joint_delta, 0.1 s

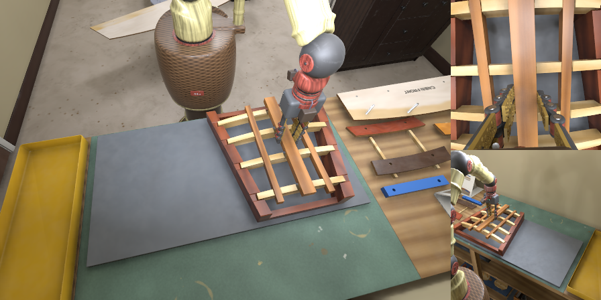R joints -29 20 28 82 0 49 19, 572 303 126, 0 0 -100, 17 -98 0, 35. Torso joints 245. Base. Camera 942 99 684, -51 2 -86, 4 100 1

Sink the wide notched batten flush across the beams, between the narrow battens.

R501502502500500494499489 B500500500
